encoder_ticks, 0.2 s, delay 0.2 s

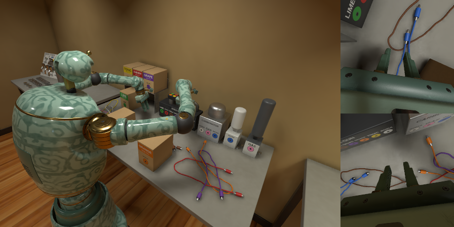R joints 107 48 -82 86 117 -109 78, 625 -306 188, 25 -3 -97, -8 -100 1, 29. L joints 106 19 -96 76 123 -80 3, 607 26 113, 8 -32 -95, -97 -26 1, 30. Torso joints 222. Base. Camera -179 -747 732, 70 49 -51, 60 -80 4
3264,2593,1110,3031,3375,803,2931,29,3251,2265,960,2911,3448,1132,2080,30,222,0,0,2048

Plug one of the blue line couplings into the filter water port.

3264,2591,1110,3030,3374,803,2928,29,3236,2226,962,2873,3426,1154,2087,30,222,0,0,2048
